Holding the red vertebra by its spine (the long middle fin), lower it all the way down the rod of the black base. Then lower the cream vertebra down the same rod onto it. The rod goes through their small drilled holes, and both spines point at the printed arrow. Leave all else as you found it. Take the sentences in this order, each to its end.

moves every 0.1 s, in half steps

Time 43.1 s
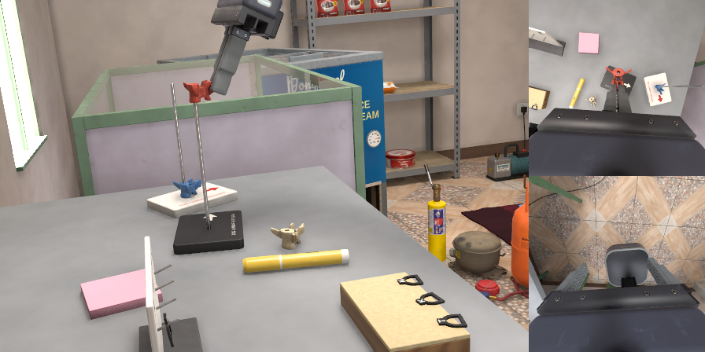C515 R615545453500600500595500533110e676447422 L483526448458589484465500594002e561470398

L502502500
L502510500
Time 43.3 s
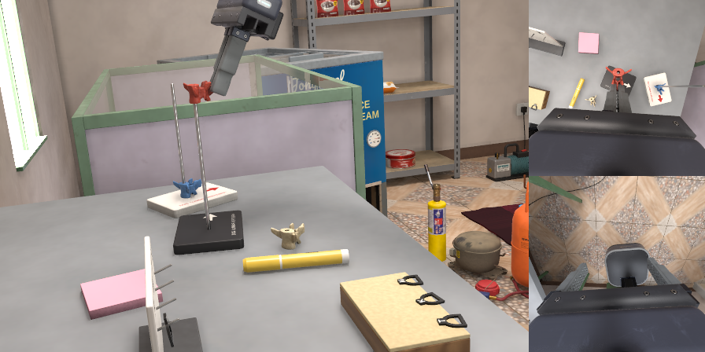C515 R615545453500600500595500533110e676447422 L483527448458589484465500594002e561471398

L502524500
L502538500
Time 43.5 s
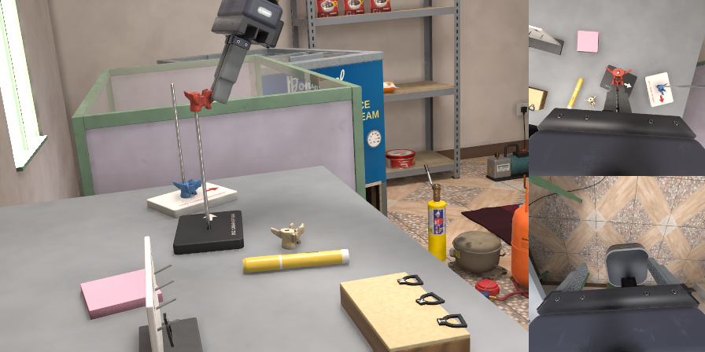C515 R615545453500600500594500533110e676447422 L483529448458589484465500594002e560471399

L502550498
L502560498
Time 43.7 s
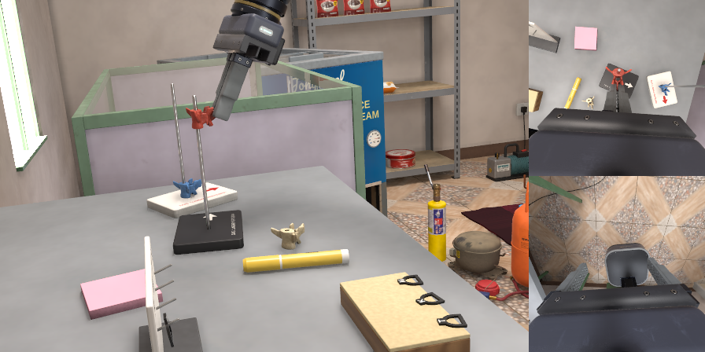C515 R615545453500600500594500533110e676447422 L483535448458589484465500594002e560472399

L502566498
L502566500
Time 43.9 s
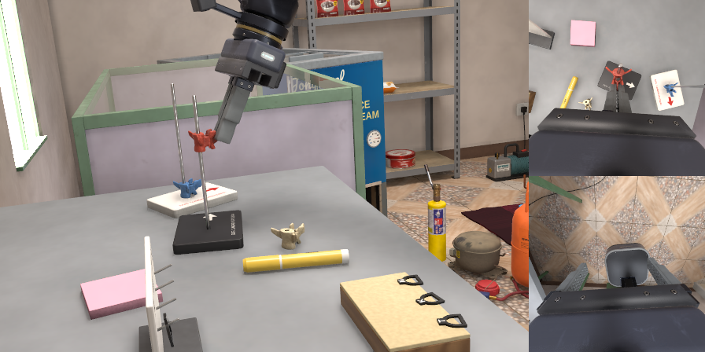C515 R615545453500600500595500533110e676447422 L483544448458589484465500594002e559474399

L502566500
L504568498
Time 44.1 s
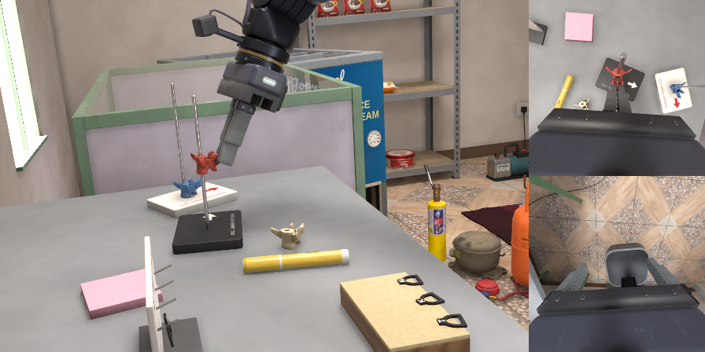C515 R615545453500600500594500533110e676447422 L483552448458589484465500594002e558476400

L504566498
L504562498
